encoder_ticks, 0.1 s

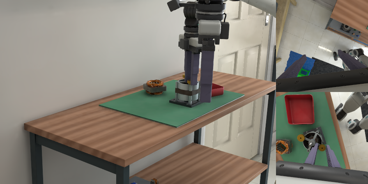R joints 113 35 -114 103 -73 76 30, 450 -155 905, -1 0 -100, -53 85 0, 32. L joints -17 120 23 94 119 -92 15, 408 447 1045, 0 0 -100, 0 -100 0, 128. Torso joints 309. Base. Camera 432 1514 1343, 12 -95 -28, -99 -13 2
3332,2448,752,3220,1212,2918,2389,32,1859,3413,2313,3113,3400,1001,2214,128,309,0,0,2048

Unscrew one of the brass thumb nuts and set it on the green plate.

3353,2439,725,3223,1223,2900,2691,32,1859,3413,2313,3113,3400,1001,2214,128,309,0,0,2048
